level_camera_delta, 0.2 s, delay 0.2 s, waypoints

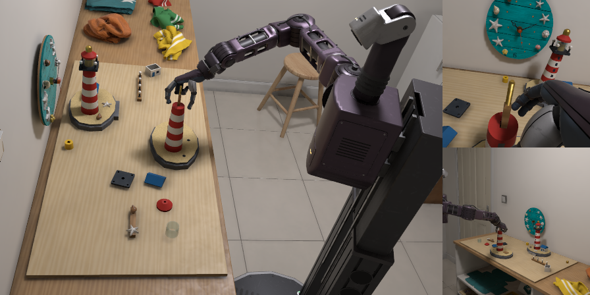R 11 825 1163, -11 87 -48, -97 1 23, 53, tips 13 6 105, 20 72 105, 5 72 105, -8 34 55, -18 33 49. Base. Camera 1032, 11 64 76, 99 -17 0

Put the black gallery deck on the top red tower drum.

R502472507499500500499t500500500i501501500m500500500r500500500l500500501 B500500500
